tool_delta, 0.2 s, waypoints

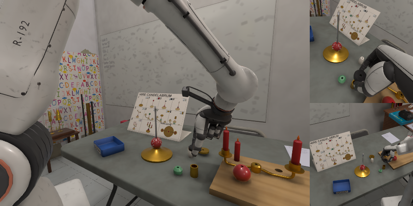R 141 259 547, -27 96 8, 22 -2 98, 23, tips 21 36 176, 21 96 178, 9 64 89, -14 60 80, -31 59 72. Base. Camera 378, 0 16 99, 100 3 0

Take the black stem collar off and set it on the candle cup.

R495500518500500501484t502519496i503480495m500500500r499500500l501500500 B500500500
